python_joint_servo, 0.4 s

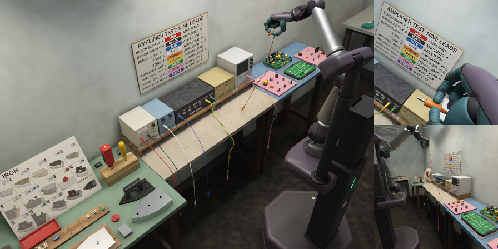R joints 14 -8 -9 62 37 81 -23, 432 -9 1363, 27 27 -92, 93 18 33, 0, tips 18 34 106, 19 54 108, 7 45 63, -10 42 56, -22 41 51. Torso joints 547. Base. Camera -482 1246 2113, 60 -46 -65, -65 -76 -6
arm.servo_j([0.244, -0.140, -0.151, 1.085, 0.641, 1.411, -0.395])
arm.gripper.move(0.000)
arm.move_thumb(0.018, 0.034, 0.106)
arm.move_index(0.019, 0.054, 0.108)
arm.move_middle(0.007, 0.045, 0.063)
arm.move_ring(-0.010, 0.042, 0.056)
arm.move_little(-0.022, 0.041, 0.051)
torso.move(0.547)
base.move(0.000, 0.000, 0.000)

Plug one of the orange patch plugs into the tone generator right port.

arm.servo_j([0.256, -0.060, -0.094, 0.708, 0.495, 1.423, -0.086])
arm.move_thumb(0.019, 0.040, 0.104)
arm.move_index(0.020, 0.049, 0.104)
arm.move_ring(-0.011, 0.042, 0.056)
